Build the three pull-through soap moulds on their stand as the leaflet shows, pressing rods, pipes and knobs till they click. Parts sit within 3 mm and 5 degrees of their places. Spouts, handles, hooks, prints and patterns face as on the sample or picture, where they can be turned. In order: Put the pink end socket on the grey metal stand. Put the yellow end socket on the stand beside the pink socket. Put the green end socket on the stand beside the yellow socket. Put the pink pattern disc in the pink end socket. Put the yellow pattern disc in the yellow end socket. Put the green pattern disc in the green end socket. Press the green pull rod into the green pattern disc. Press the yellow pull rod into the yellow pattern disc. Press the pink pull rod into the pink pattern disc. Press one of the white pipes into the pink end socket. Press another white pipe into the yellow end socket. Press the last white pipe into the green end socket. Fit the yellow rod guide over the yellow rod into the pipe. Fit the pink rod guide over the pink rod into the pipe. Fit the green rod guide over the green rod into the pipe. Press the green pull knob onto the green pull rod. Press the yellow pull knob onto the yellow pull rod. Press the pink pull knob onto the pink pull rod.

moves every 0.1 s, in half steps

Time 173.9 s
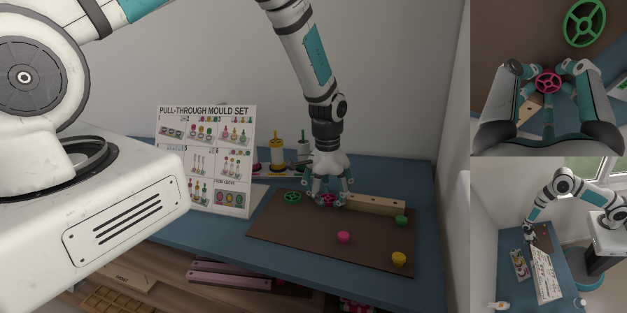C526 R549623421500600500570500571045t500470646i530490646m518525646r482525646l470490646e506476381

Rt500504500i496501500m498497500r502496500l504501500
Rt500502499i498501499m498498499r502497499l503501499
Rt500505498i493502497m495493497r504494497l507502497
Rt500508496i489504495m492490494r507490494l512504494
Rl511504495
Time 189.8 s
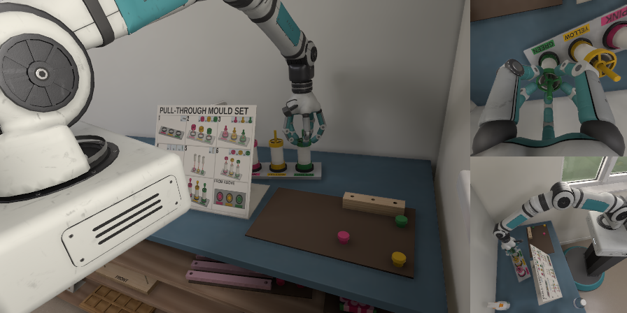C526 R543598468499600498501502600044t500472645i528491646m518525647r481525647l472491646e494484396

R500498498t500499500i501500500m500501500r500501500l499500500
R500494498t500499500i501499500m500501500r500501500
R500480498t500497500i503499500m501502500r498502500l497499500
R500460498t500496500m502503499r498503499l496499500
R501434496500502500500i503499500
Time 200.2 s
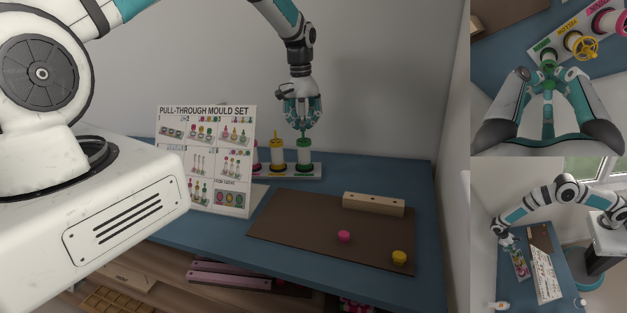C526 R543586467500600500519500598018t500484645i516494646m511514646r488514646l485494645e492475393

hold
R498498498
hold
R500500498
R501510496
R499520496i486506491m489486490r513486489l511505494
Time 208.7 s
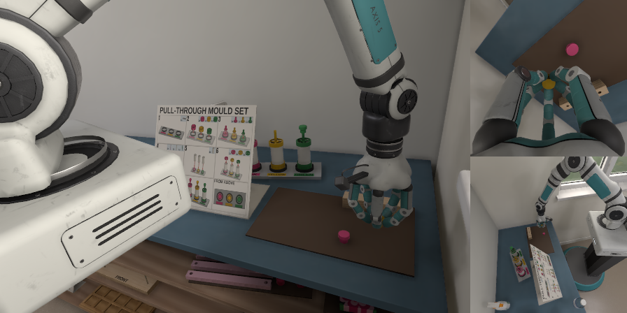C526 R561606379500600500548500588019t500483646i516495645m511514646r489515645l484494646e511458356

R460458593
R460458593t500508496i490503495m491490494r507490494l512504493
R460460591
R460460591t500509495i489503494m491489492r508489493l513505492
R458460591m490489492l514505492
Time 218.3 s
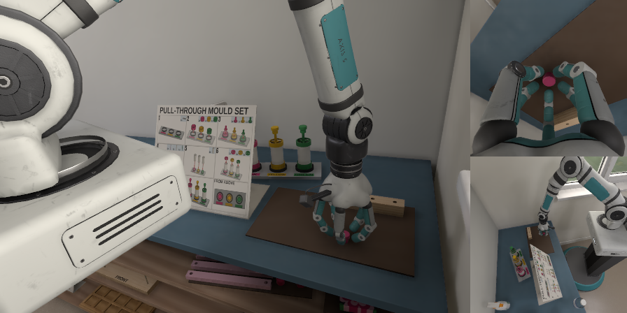C526 R547620382500600500548500588036t500474646i525492646m515521647r484522646l475492646e512463362

R498514498
hold
hold
hold
Rt500503500i498501500m498497500r501498500l503501500
Rt500507500i495502500m496495500r504495500l506502500
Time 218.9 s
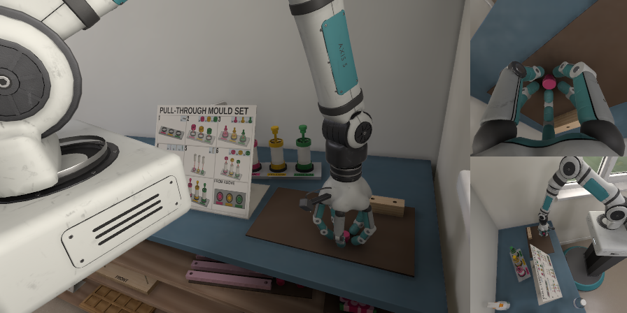C526 R547621382500600500548500588034t500475647i524492646m514520647r485521646l476492646e512465363

Rt500510500i491503500m497496500r505492500l509503500
Rt500505500i496501500m497496500r503496500l505501500
Rt500504500i496501500m497496500r503496500l505502500
Rt500502499i497501499m498497499r502497499l503501499
Rt500507496i491503495m494492494r506492494l509503494
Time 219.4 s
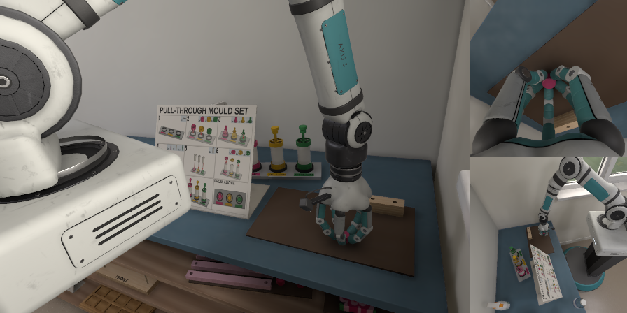C526 R547621382500600500548500588021t500483647i518494646m511515647r489515647l483494647e512465363

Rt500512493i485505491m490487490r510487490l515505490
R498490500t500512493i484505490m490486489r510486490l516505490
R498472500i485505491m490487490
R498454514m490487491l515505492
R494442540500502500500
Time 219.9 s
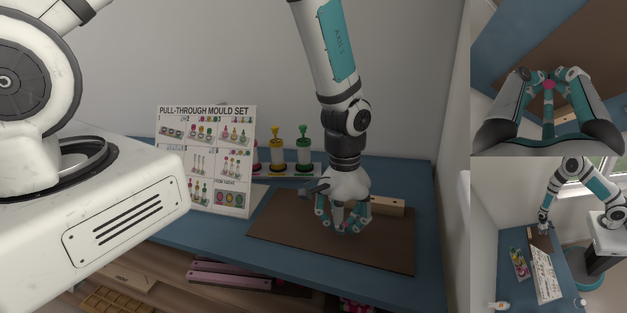C526 R547614385500600500548500588018t500484646i516495645m510514645r490514645l484495645e510461362

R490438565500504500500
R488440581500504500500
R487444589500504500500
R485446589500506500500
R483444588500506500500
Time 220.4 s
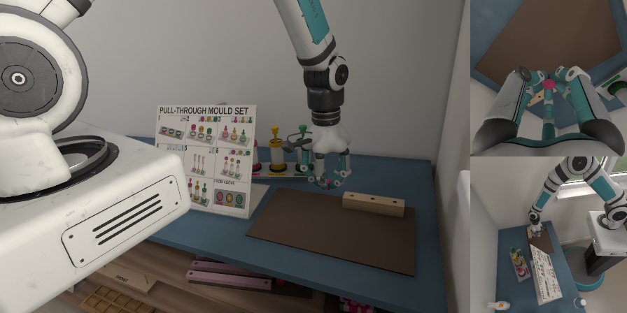C526 R544599408500600499552500585010t500487644i512496643m508511644r492511643l488496644e499453369

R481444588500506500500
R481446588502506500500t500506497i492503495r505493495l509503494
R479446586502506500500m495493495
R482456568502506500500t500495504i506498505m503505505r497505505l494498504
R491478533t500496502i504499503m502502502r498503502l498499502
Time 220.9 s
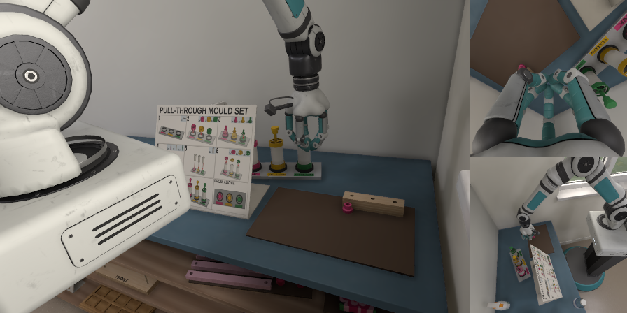C526 R539586429501600500557500582009t500487645i512496644m507510644r493510644l488496644e490451375

Rt500495503i507498504m504505504r496505504l494498504
R501498496i503499502m502502502r498502502l497499502
R501502494t500495501i504499501m503504501r497504501l494498501
R509510483t500493500i506498500m504506500r496506500l493498500
R519524466502500498500t500491500i509497500m506508500r494508500l490497500
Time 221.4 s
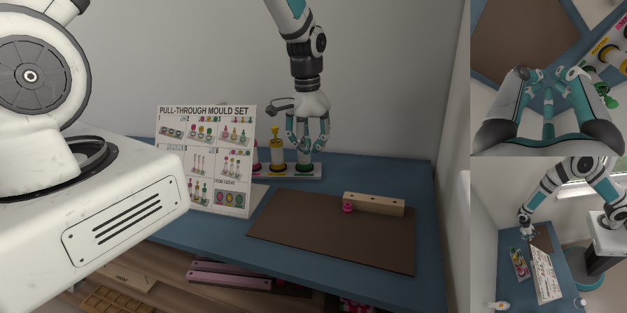C526 R540587427501600500557499582024t500479646i519494646m512516646r488516646l481494646e491452375

R530540448505498495500t500489500i511496500m507509500r493509500l489497500
R536552434505498493500t500490501i510497501m506508501r494508501l490497501
R541558425507498491500t500494500
R543562423507498491500m502503500
R541560427507498493500
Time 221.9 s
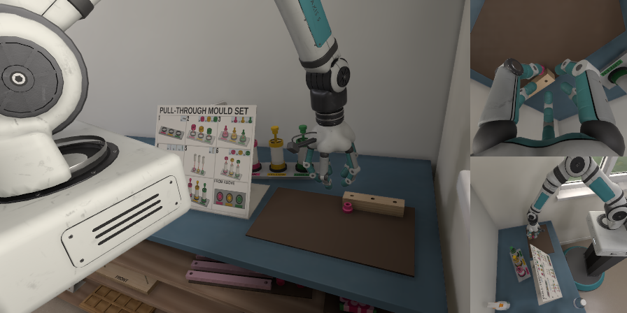C526 R551603410507600506555491583046t500469647i530491647m519525647r482525647l470490647e500456370

R533556440505498495500
R520546462
R508534485501500496500
R503522496
R498512498
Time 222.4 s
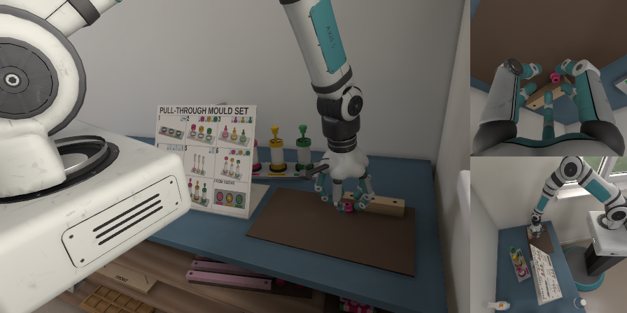C526 R555613403510599508554488583047t500468647i530491647m519525646r481525647l470490647e507462369

hold
R498500498
hold
hold
R500514502
R501530504
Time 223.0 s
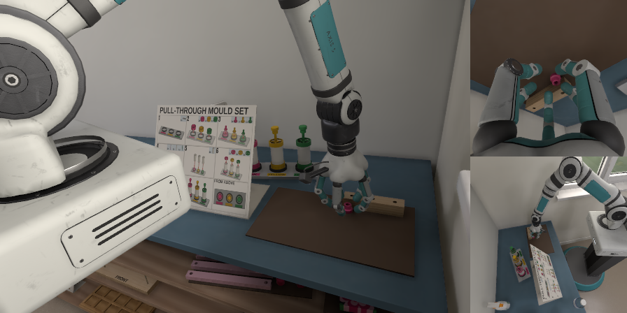C526 R555616403510599508554488583047t500468647i530491647m519525646r481525647l470490647e508464369

R502532502
R500524500
R498516498502500500500
R498510498
hold
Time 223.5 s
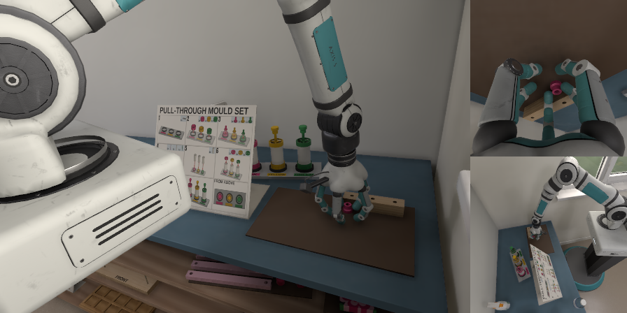C526 R555621403510599509554487583047t500468647i530491647m519525646r482525647l470490647e510469371

hold
Rm499499500r501500500
hold
Rr502500500
hold
Rr502501500
Rr501502500
hold
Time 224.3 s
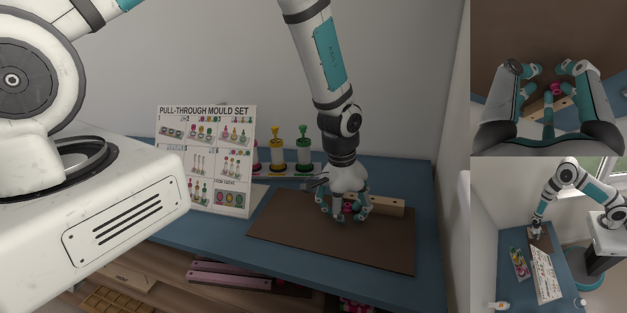C526 R555622403510599509554487583045t500468647i530491647m518524646r483524646l470490647e510469371

Rr499503501
hold
Rr498504501
Rr498504501
Rr497504501
hold
R502500500r498503500
R502502500
R502502500r500502500
hold
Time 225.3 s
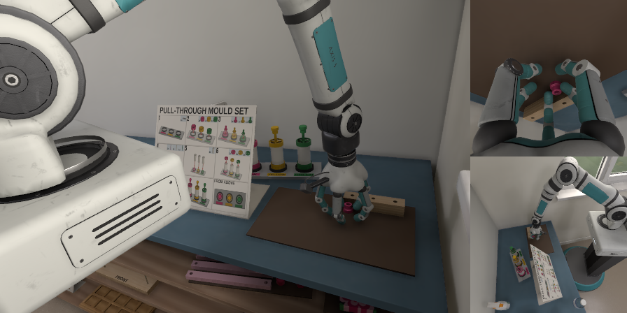C526 R555622404510599509554487583046t500468647i530491647m518524646r481525646l470490647e510469371

Rr501501501
Rr502500502
Rm497496501r504496501
hold
Rm496495500r503496501
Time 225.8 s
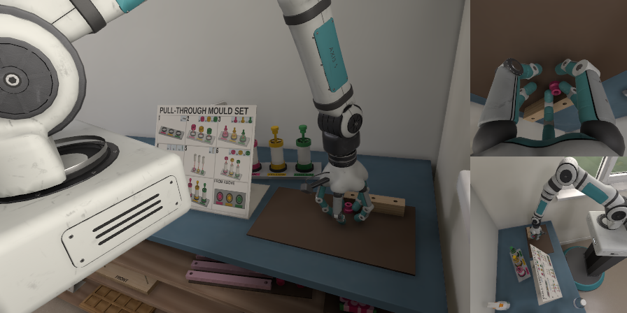C526 R555622404510599509554487583042t500468646i530491647m517522647r484523648l470490647e510469371

Rm495495499r503494499
Rm495495499r504493499
Rm494495499r507492497
Rm492496498r510493495
Rm490496497r511497496
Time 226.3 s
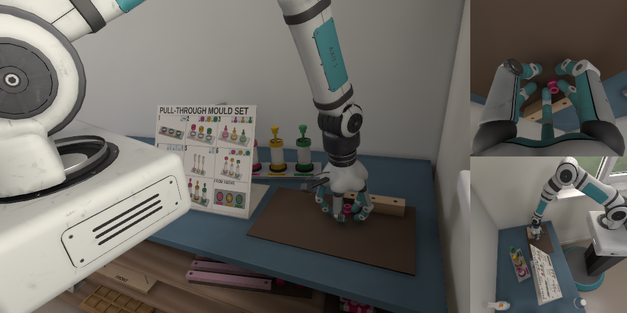C526 R555622404510599509554487583035t500468646i530491647m516517648r484515647l470490647e510469371

Rm488498496r510500497
hold
hold
R498496498
R497492495
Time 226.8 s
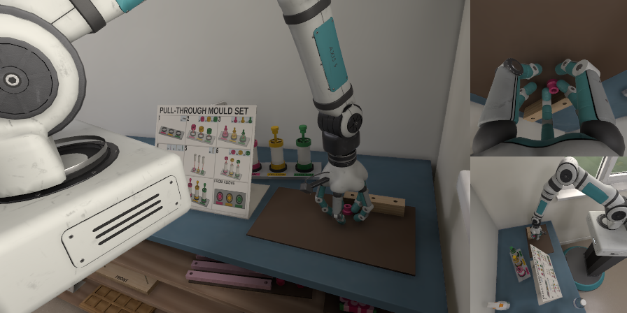C526 R555622404510599509554488583035t500469646i530491647m515517648r483516647l470490647e510469371

R495486491
R494482489
R495486491
hold
hold
hold
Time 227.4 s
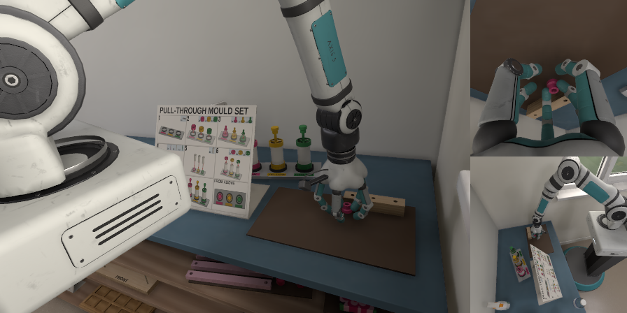C526 R554619402510599509554487583035t500469646i530491647m515517647r483516647l470490647e509466370

R495496495494494499500
R489494490488488496500
R486494488482480495500
R480494483479474493500
R479492481477472493500
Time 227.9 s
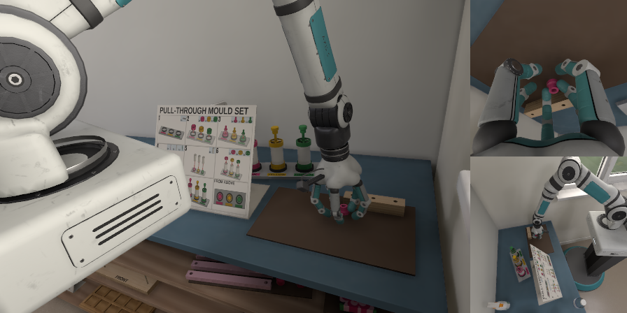C526 R551618399513599498542497591035t500469646i530491647m515517647r483516647l470490647e507465372

R479492479477472493500
R479492479475472492500
R477492478475472492500
R479492481477474493500
R479494481477474493500
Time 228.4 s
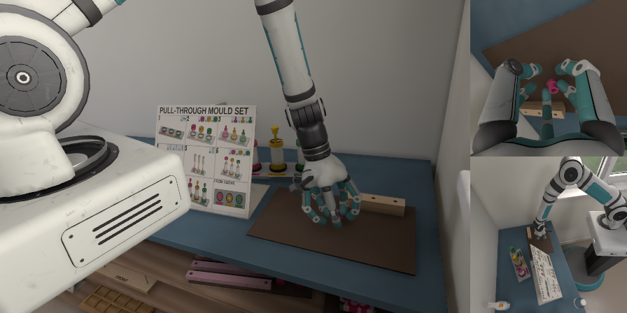C526 R546616393522596481517516597035t500469646i530491647m515517647r483516647l470490647e501463377

R479494481475472492500
R479494481475472492500
R480494483477472493500
R480494483477472493500
R482494485477474493500
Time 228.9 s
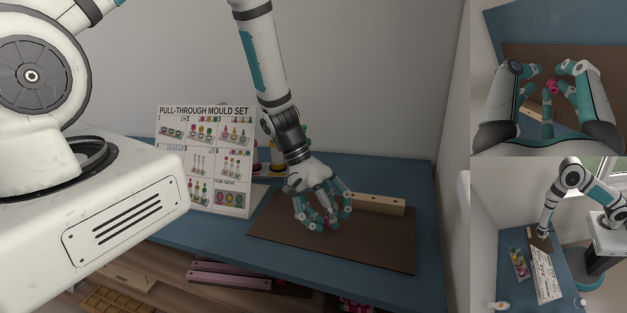C526 R541615389536588467493537593035t500469646i530491647m515517648r483516647l470490647e496464383

R482496487477474493500
R483498489475472492500
R485498492475472492500
R487498494477474495500
R486498496477474493500
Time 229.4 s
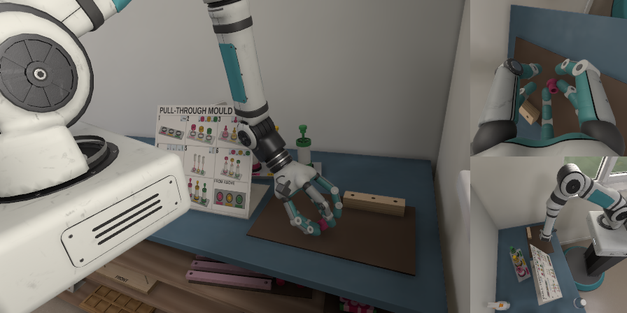C526 R537614386551576460474558577035t500469646i530491647m515517648r483516647l470490647e490467390

R488500498477472493500
R488502500477472493500
R490504501477472493500
R490504501477472493500
R492504501477474493500
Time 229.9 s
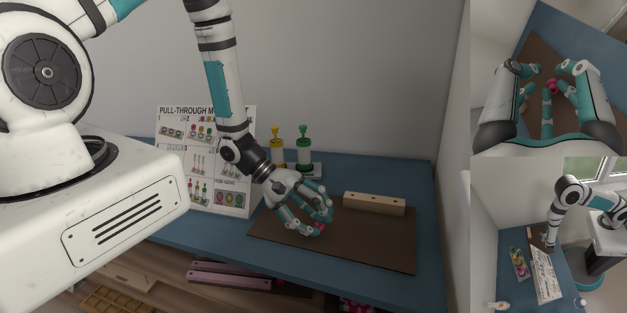C526 R534614387566563460461575553035t500469646i530491647m515517648r483516647l470490647e485474397

R492506503477474493500
R492508503477472493500
R492508503477472493500
R493508503479476493500
R496506501483480493500
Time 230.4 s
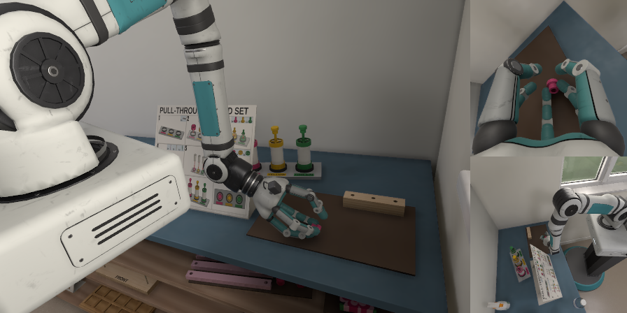C526 R532616388580550466457587525035t500469646i530491647m515517648r483516647l470490647e480483403

R498506500488484496500
R498504500492490499500
R498502498496496499500
hold
hold
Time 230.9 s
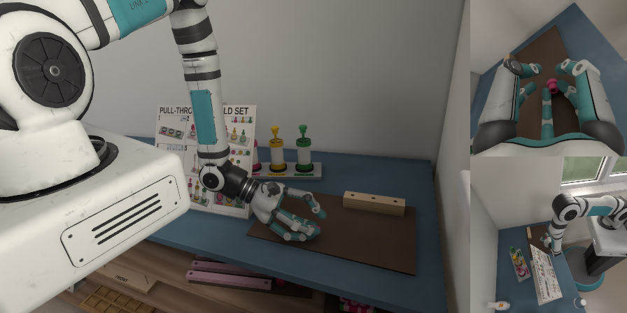C526 R532617389583546469457589516035t500469646i530491647m515517648r483516647l470490647e479487405

hold
hold
hold
R503498496
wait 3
Rm495499498r502501499
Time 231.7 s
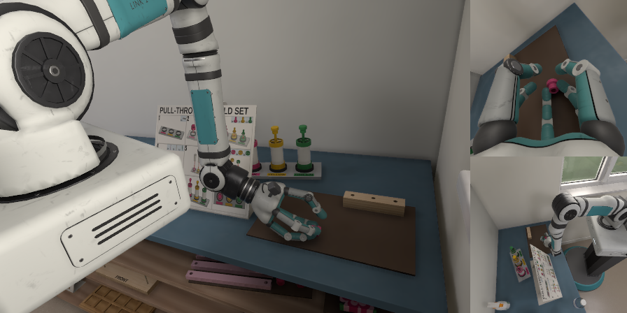C526 R532617389583546469457589516035t500469646i530491647m515517647r483516647l470490647e479487405

Rm500499500r500499500
Rt500499500m501501500r500501500
Ri501500500l499500500
Rt500498500i502499500m501502500r500501500l498499500
Rt500498500i502499500r499501500l497499500
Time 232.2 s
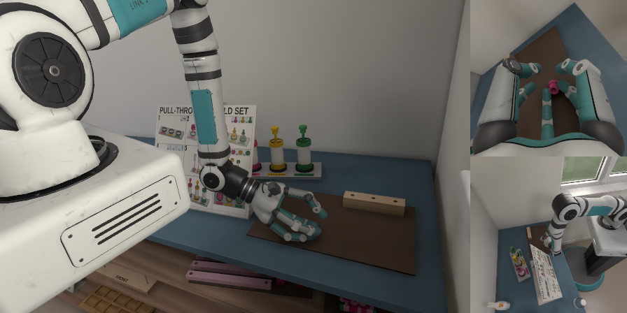C526 R532617389583546469457589516038t500467647i531490647m516518648r483517648l469490647e479487405

Rt500497500i503499500m502503500r498503500l497499500
Rt500499500i502500500m502503500r498504500l499500500
Ri500500499m502505500r498506500
Rt500502500i499500500m503507499r498507499l501500500
Rm502506499r499506499
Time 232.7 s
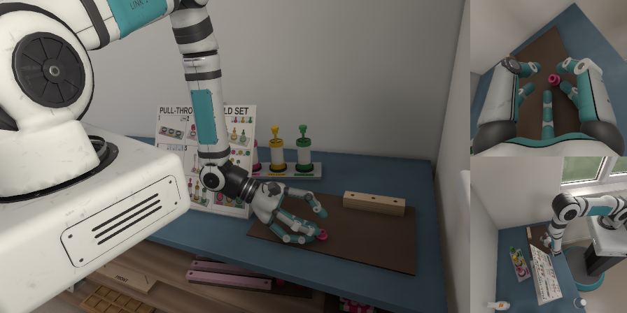C526 R532617389583546469457589516048t500466647i532490647m519524647r480524647l467490647e479487405

Rt500501500
Rr500503500
hold
Rm501503501r500503501
R503498496
R509494491r500504501
R518492486m501503501
R525494483m500501500r500501500
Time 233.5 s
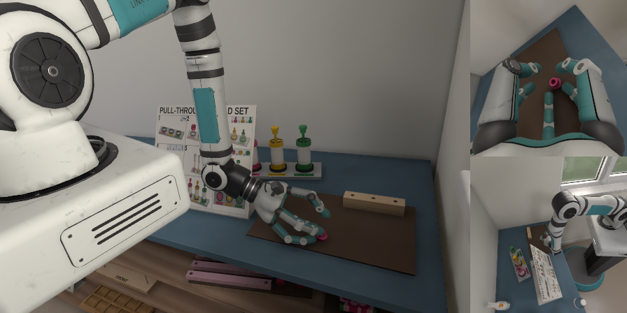C526 R534616387583546469457589516052t500467647i532490647m520528647r480528647l468489647e481486403

R520498487m500499500r500499500
R513504492
R505506495
hold
R500500498m499500500
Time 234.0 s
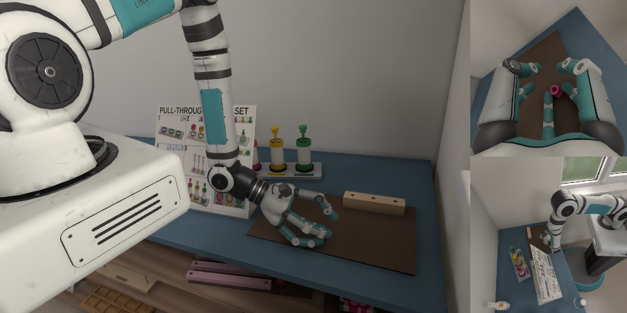C526 R537617386583546469457589516049t500467647i532490647m520526647r480526647l468489647e484486402

Rr500501500
Rm499501500
Rm496496501r504496501
hold
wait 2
Rm498499500r502499500
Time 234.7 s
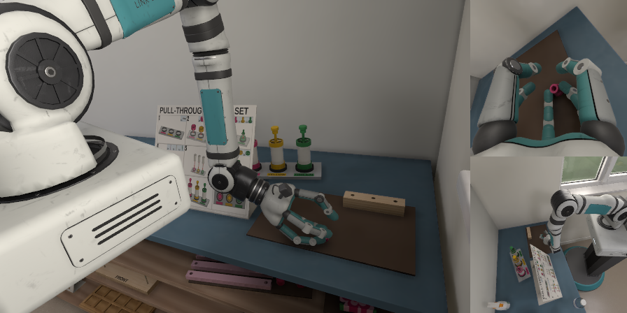C526 R538617386583546469457589516043t500467647i532490647m516522648r483522648l468489647e484486402

Rm498499500r502499500
hold
Rm498498500r503498500
hold
Rm498499500r503498500
hold
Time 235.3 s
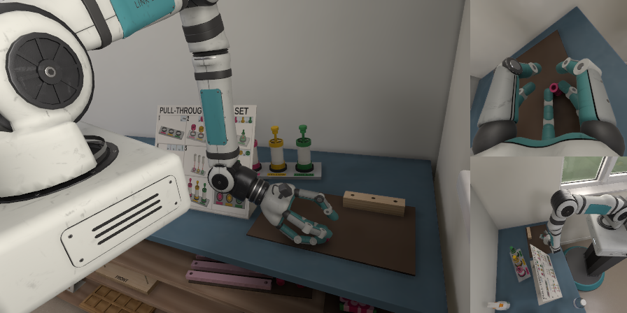C526 R538617386583546469457589516041t500467647i532490647m516521649r485521649l468489647e484486402

Rr503499500
Rr503499500
Rm492492496r506493496
Rm492491495r506494496
Rm491492495r505497497
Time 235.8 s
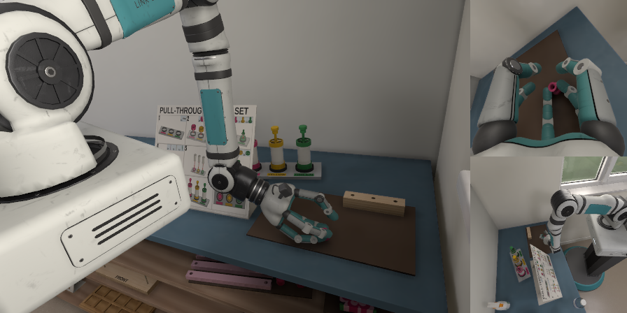C526 R538617386583546469457589516035t500467647i532490647m515516647r485516647l468489647e484486402

Rm491496496r506501498
Rm490500496r508504498
Rm491502497r507504498
hold
hold
